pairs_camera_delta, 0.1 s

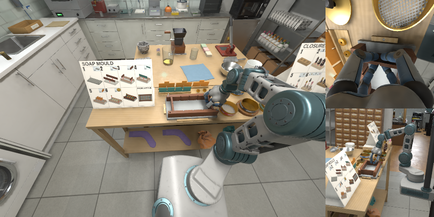R 307 -39 710, -8 36 93, -66 68 -32, 16, tips 0 -17 156, 17 0 156, 0 18 156, -17 0 157. Base. Camera 605, 0 -60 -80

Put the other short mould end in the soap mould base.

position x=+0 y=+2 z=+2 rotation rx=+0.1 ry=+0.1 rz=+0.0 grip=-15 thumb thumb_x=+0 thumb_y=+21 thumb_z=-12 index index_x=-30 index_y=-4 index_z=-21 middle middle_x=+0 middle_y=-28 middle_z=-19 ring ring_x=+30 ring_y=-4 ring_z=-20 | base forward=+0 left=+0 turn_left=+0.0
